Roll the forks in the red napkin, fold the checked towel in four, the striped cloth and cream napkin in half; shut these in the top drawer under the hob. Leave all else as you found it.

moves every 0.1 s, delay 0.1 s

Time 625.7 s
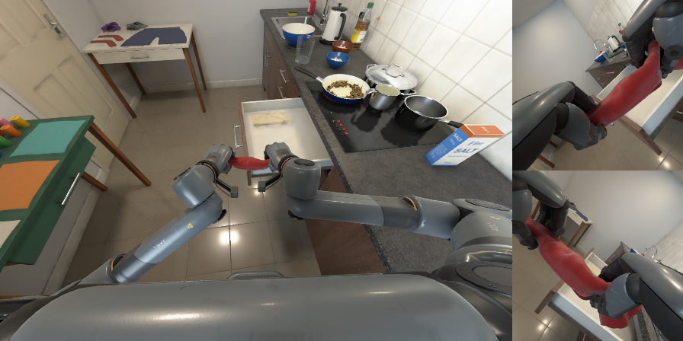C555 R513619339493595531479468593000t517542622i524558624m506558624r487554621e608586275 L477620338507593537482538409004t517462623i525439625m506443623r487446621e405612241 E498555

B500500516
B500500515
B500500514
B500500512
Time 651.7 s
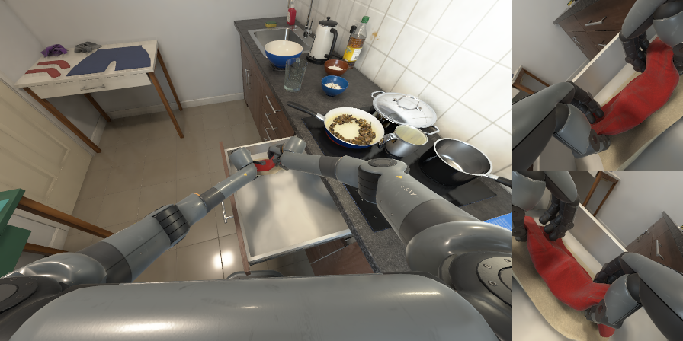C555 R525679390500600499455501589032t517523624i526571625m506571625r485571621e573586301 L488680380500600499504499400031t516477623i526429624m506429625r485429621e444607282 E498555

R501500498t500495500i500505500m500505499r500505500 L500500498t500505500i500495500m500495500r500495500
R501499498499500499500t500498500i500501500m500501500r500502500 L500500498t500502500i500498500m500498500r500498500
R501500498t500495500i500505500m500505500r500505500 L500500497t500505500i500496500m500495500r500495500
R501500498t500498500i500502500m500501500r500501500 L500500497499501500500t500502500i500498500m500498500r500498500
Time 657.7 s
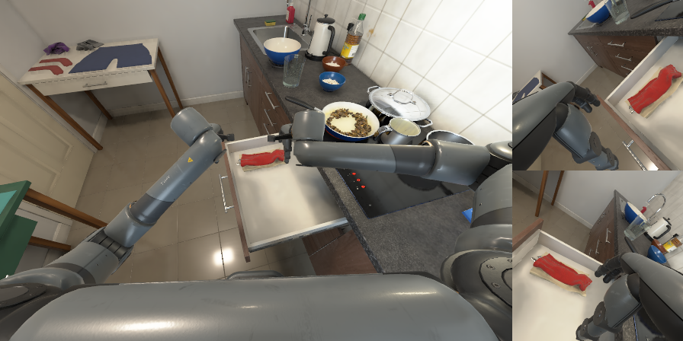C555 R527620357500600500497500600085t517496624i528597625m506597625r483598621e608560291 L465619355500600500503500400085t516504624i528403625m506403625r483402621e413608270 E498555

B449500501
B444500501
B439500500
B435500500
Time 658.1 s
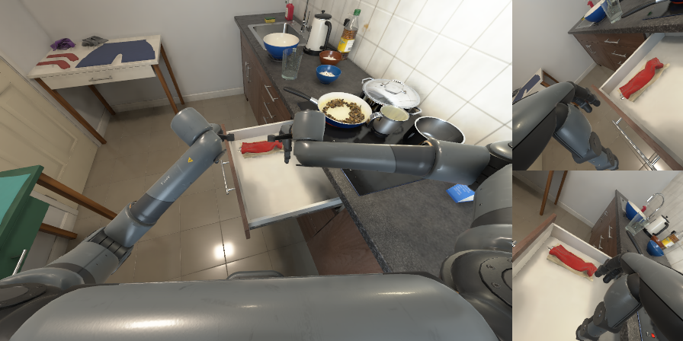C555 R527620357500600500497500600085t517496624i528597625m506597625r483598621e608560292 L465619355500600500503500400085t516504624i528403625m506403625r483402621e413608270 E498555

B432500500
B430500500
B430500500
R500500500 L500500500 B429500500
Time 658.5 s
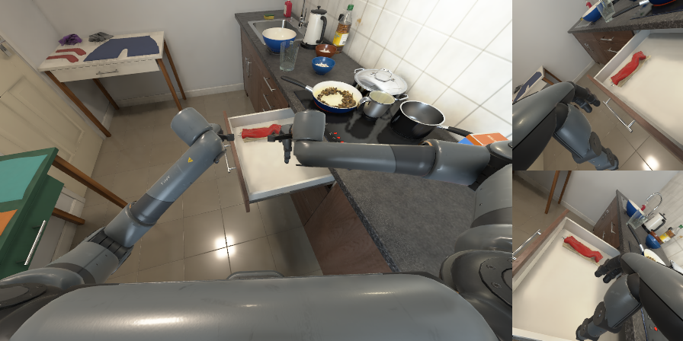C555 R527620358500600500497500600085t517496624i528597625m506597625r483598621e608560293 L465619355500600500503500400085t516504624i528403625m506403625r483402621e413608272 E498555

B429500500
B431500500
B433500500
B436500501
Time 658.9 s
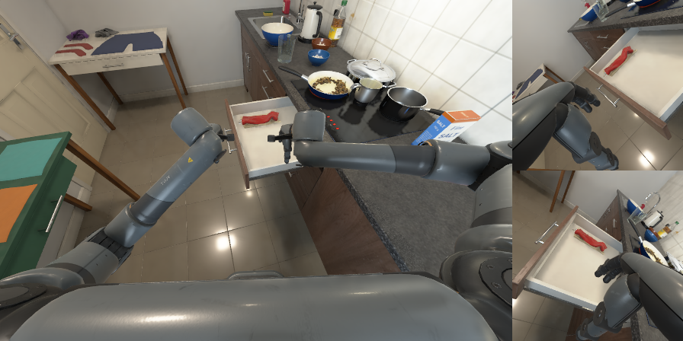C555 R527619358500600500497500600085t517496624i528597625m506597625r483598621e608561293 L465619356500600500503500400085t516504624i528403625m506403625r483402621e413608272 E498555

B439500501
B444500500
B449500500
B455500500
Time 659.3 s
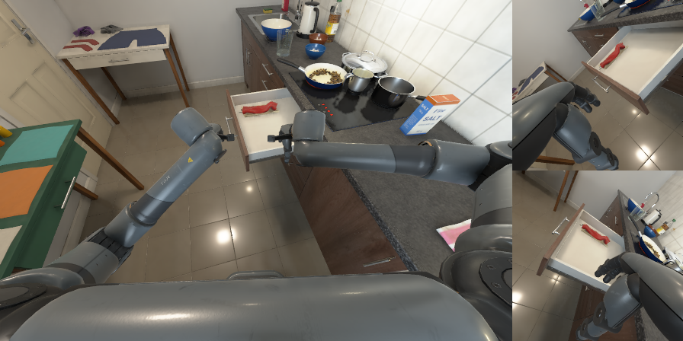C555 R527619358500600500497500600085t517496624i528597625m506597625r483598621e608561293 L465619356500600500503500400085t516504624i528403625m506403625r483402621e413608271 E498555

B461500500
B468500500
B475500500
B483500500
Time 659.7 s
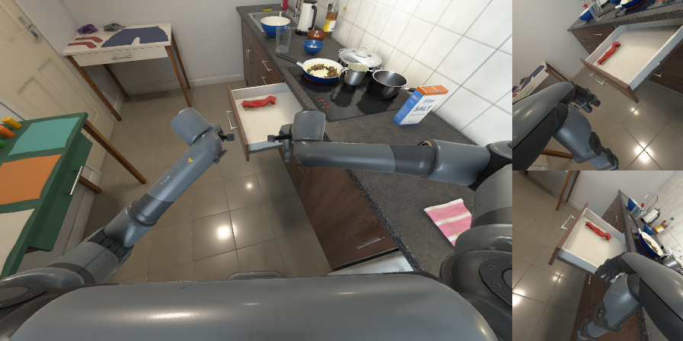C555 R527619358500600500497500600085t517496624i528597625m506597625r483598621e608561291 L465619356500600500503500400085t516504624i528403625m506403625r483402621e413608270 E498555

B490500500
B497500499
B501500494
B503500487
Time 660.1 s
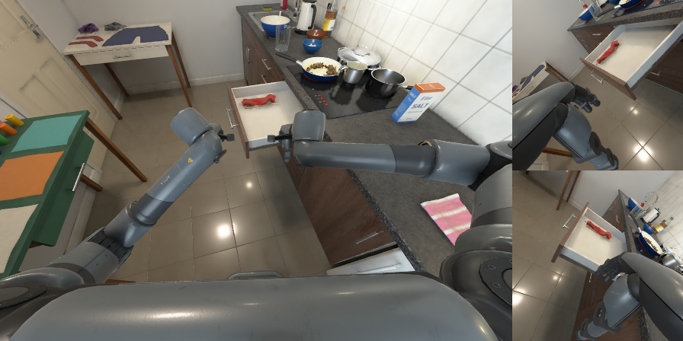C555 R527619358500600500497500600085t517496624i528597625m506597625r483598621e608561290 L465619356500600500503500400085t516504624i528403625m506403625r483402621e413608268 E498555

B504500478
R502500499 B505500470
B506500462
L502500500 B507500456
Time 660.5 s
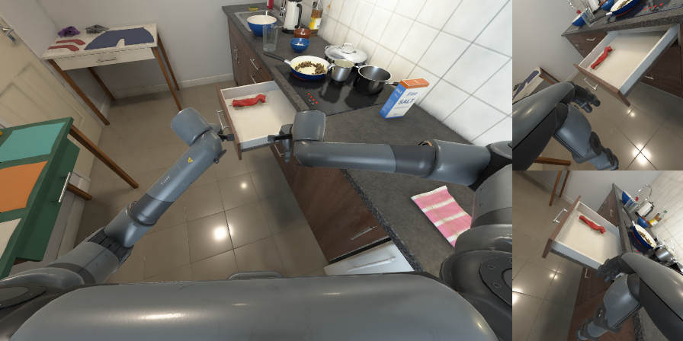C555 R528620358500600500497500600085t517496624i528597625m506597625r483598621e607560291 L465619355500600500503500400085t516504624i528403625m506403625r483402621e412608266 E498555

B509499450
B510499445
R501500500 B511499439
L501500500 B511499434
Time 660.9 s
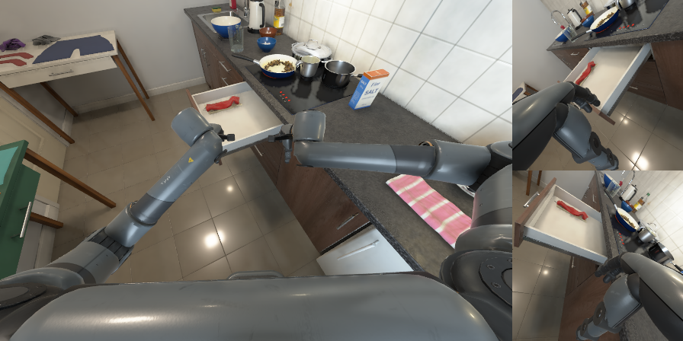C555 R528620358500600500497500600085t517496624i528597625m506597625r483598621e607560291 L465619355500600500503500400085t516504624i528403625m506403625r483402621e412608265 E498555

B512499429
B513499426
B514499423
B514499420
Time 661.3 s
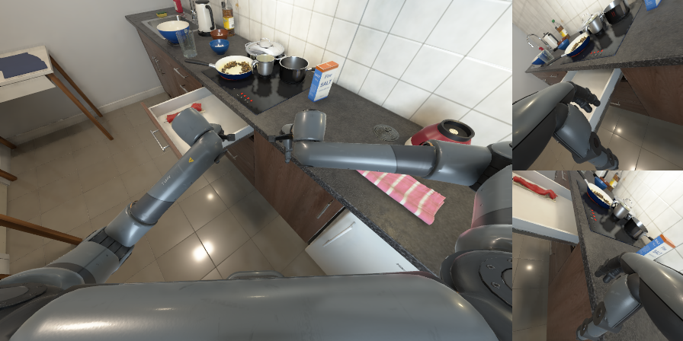C555 R528620358500600500497500600085t517496624i528597625m506597625r483598621e608560289 L465619355500600500503500400085t516504624i528403625m506403625r483402621e413608268 E498555

R501500500 B514499418
L501499500 B514499417
B515499417
B515499417
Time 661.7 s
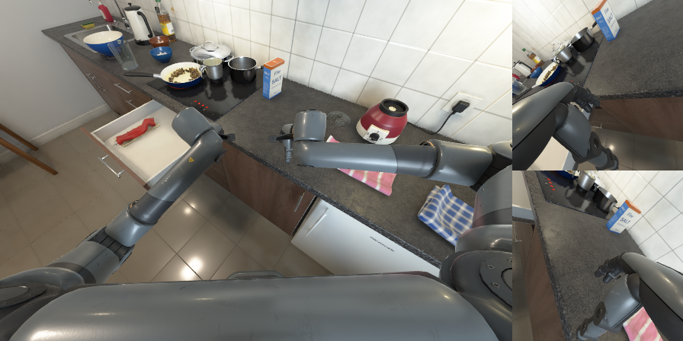C555 R528620357500600500497500600085t517496624i528597625m506597625r483598621e606560291 L465619356500600500503500400085t516504624i528403625m506403625r483402621e412608264 E498555

B514499419
B513499421
B513499424
B513499427
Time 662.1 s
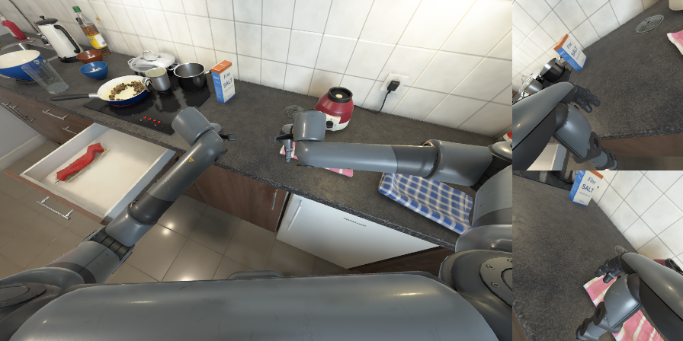C555 R528620357500600500497500600085t517496624i528597625m506597625r483598621e606560291 L465619356500600500503500400085t516504624i528403625m506403625r483402621e412608264 E498555

B512499431
R499500500 B512499435
L499500499 B511499441
B509499447
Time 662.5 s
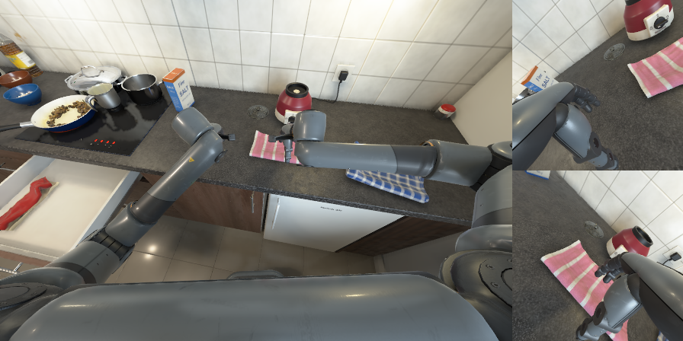C555 R528620357500600500497500600085t517496624i528597625m506597625r483598621e606560291 L465619356500600500503500400085t516504624i528403625m506403625r483402621e412608265 E498555

B508499454
R499499499 B507499460
B506499467
L499500500 B504499474
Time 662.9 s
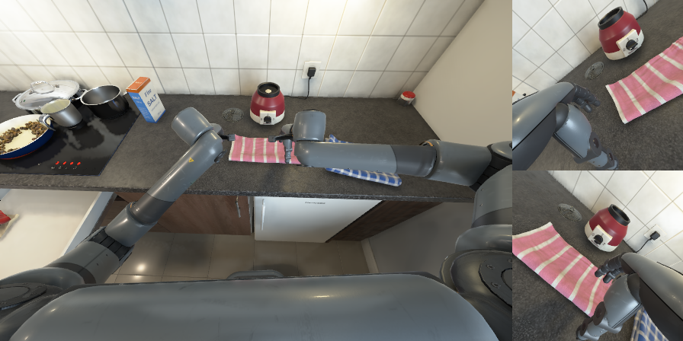C555 R527620358500600500497500600085t517496624i528597625m506597625r483598621e607560290 L465619355500600500503500400085t516504624i528403625m506403625r483402621e412608266 E498555

B503499482
L498500499 B502499489
R498499499
hold
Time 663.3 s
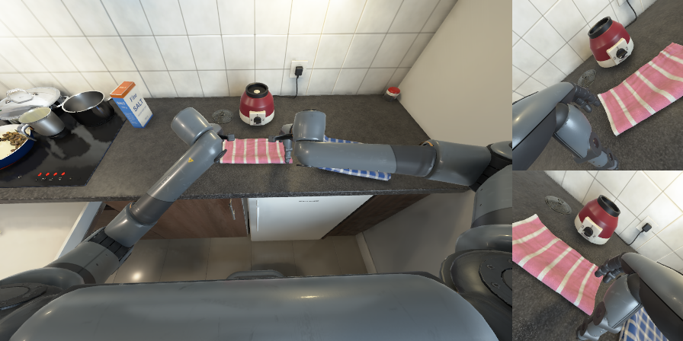C555 R527620358500600500497500600085t517496624i528597625m506597625r483598621e608560289 L465619355500600500503500400085t516504624i528403625m506403625r483402621e413608267 E498555

hold
hold
hold
Re500504499 B500500500
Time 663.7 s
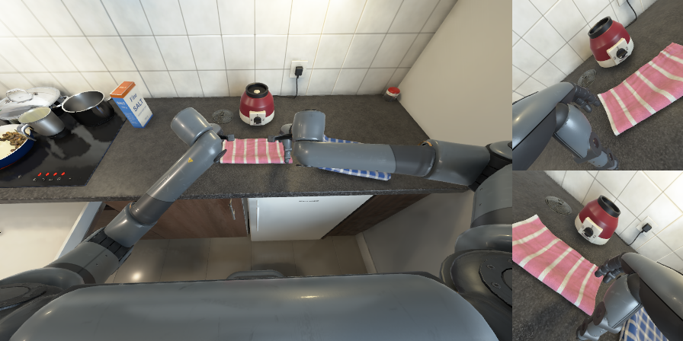C555 R527620358500600500497500600085t517496624i528597625m506597625r483598621e608561289 L465619355500600500503500400085t516504624i528403625m506403625r483402621e413608268 E498555

Re499519495
R499500500e498533491
Re495539489
Re492540488
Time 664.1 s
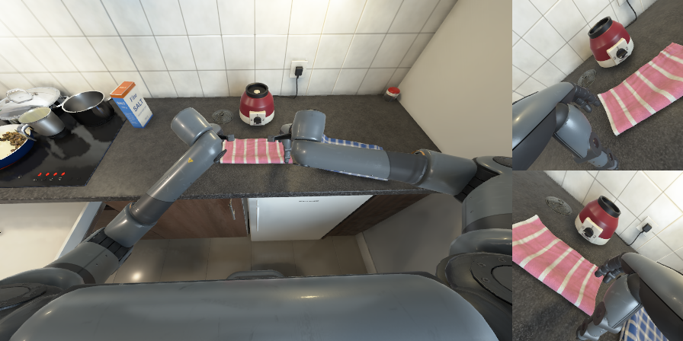C555 R527619358500600500497500600085t517496624i528597625m506597625r483598621e607568287 L465620355500600500503500400085t516504624i528403625m506403625r483402621e413608268 E498555

Re489540487
Re485541486
Re481541486
Re477539486
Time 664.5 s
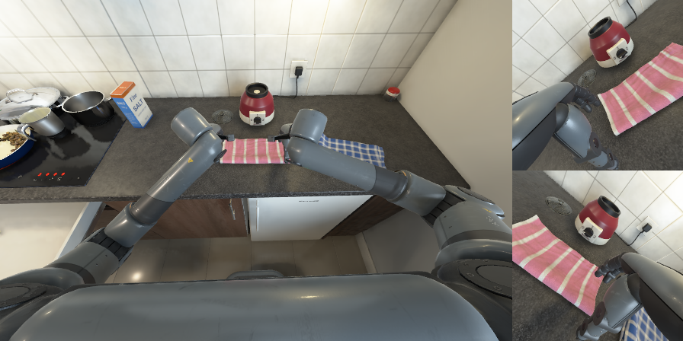C555 R527620358500600500497500600085t517496624i528597625m506597625r483598621e602586282 L465620355500600500503500400085t516504624i528403625m506403625r483402621e413608268 E498555

R500499500e474538485
Re472533485
R500500499
Re494506497
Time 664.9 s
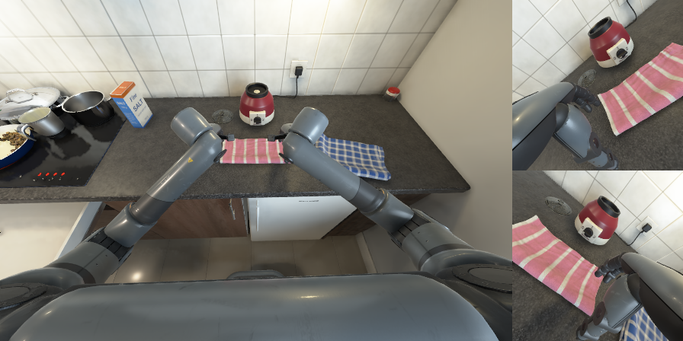C555 R527620357500600500497500600085t517496624i528597625m506597625r483598621e591602275 L465620355500600500503500400085t516504624i528403625m506403625r483402621e413608268 E498555

hold
hold
hold
R496509501499501500500 L506510502499500500500
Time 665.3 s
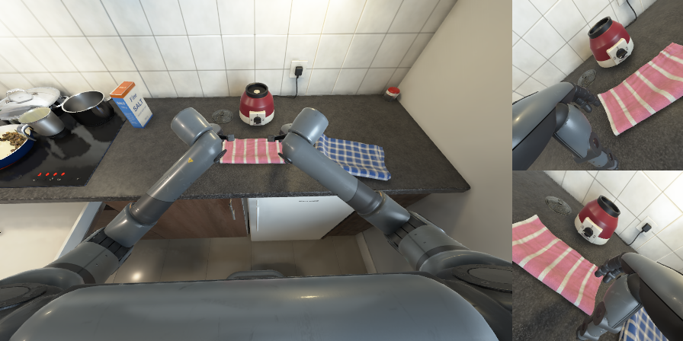C555 R527620357500600500497500600085t517496624i528597625m506597625r483598621e590604274 L465620355500600500503500400085t516504624i528403625m506403625r483402621e413608268 E498555

R493518502498501500500 L513520504498501500500
R493521502498501500500 L514524505498501500500
R494521502498501500500 L512523504498501500500
R495520501498501500500 L510521502498501500500
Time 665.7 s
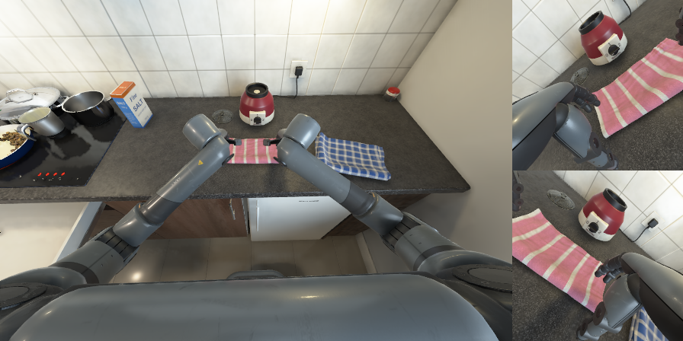C555 R525627358500600497498503600085t517496624i528597625m506597625r483598621e588605274 L470628357500600497502497400085t516504624i528403625m506403625r483402621e415609268 E498555

R496519500498500500500 L509520501498501500500
R497519500 L506520501
R497519500 L505520500
R498518500 L504518499
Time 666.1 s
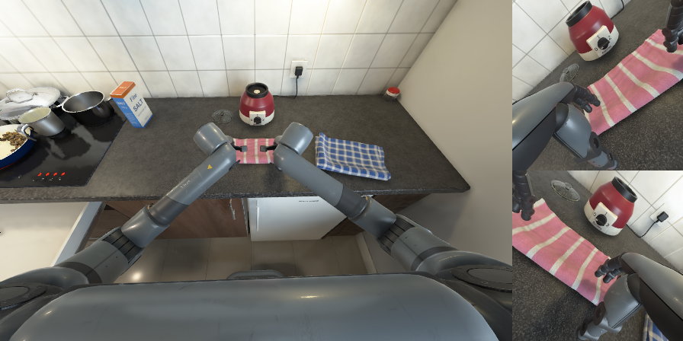C555 R523636359500600495499505600085t517496624i528597625m506597625r483598621e586607274 L473637358500600495501495400085t516504624i528403625m506403625r483402621e418611268 E498555

R499516500 L503515499
R499512500 L501512499
R500509499 L500509500
R500506499 L499506500
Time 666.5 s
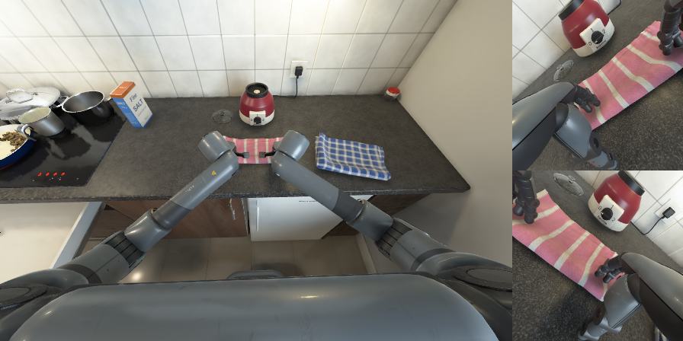C555 R523642359500600495499505600085t517496624i528597625m506597625r483598621e585608272 L474643357500600495501495400085t516504624i528403625m506403625r483402621e419612266 E498555

R500504500 L500504500
L500503500
hold
hold
